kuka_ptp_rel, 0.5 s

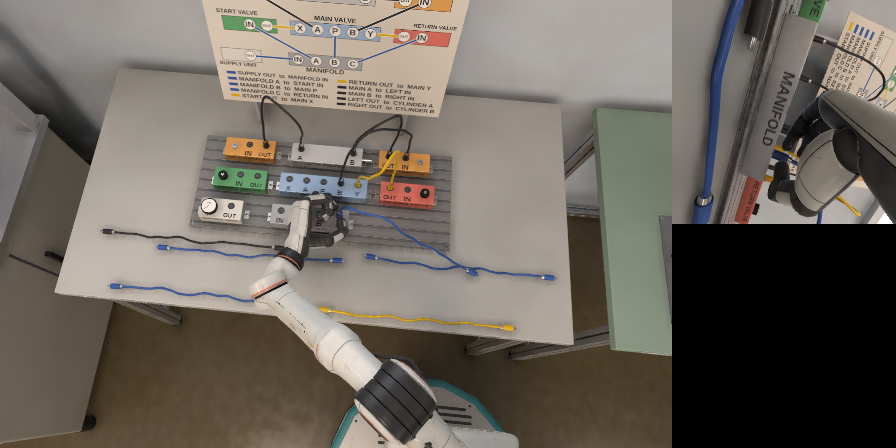R joints -52 45 89 112 -79 -101, 666 338 63, 47 -81 -35, 87 50 3, 8, tips 24 46 154, 25 88 157, 9 62 102, -14 58 90, -31 57 80. Torso joints 469. Base. Camera 236 308 1230, 32 3 -95, 10 -100 0

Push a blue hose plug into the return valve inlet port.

PTP_REL {A1 -3.53, A2 -1.54, A3 0.82, A4 -1.02, A5 -2.22, A6 0.45}
GRIP(7.5)
SET_middle({middle_x -0.5, middle_y 0.2, middle_z 3.9})
SET_ring({ring_x 0.2, ring_y 0.1, ring_z 1.3})
SET_little({little_x 0.7, little_y -0.9, little_z 3.9})
